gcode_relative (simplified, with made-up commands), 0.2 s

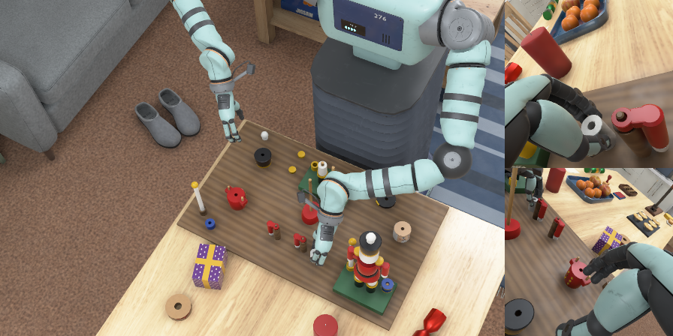R 396 -242 182, -9 24 -97, 94 33 0, 60, tips 12 3 105, 20 76 105, 5 75 105. L 576 78 43, 13 -23 -97, -87 -49 0, 16, tips 13 -25 104, 19 -53 105, 5 -55 105. Base. Camera 1242 452 1755, -41 -32 -85, -50 86 -9

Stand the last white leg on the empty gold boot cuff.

T1 G91 G1 X0.0 Y0.0 Z0.0 A0.0 B0.0 C0.0 S60.3
T2 G91 G1 X-0.1 Y0.0 Z17.3 A0.0 B0.0 C0.0 S1.5
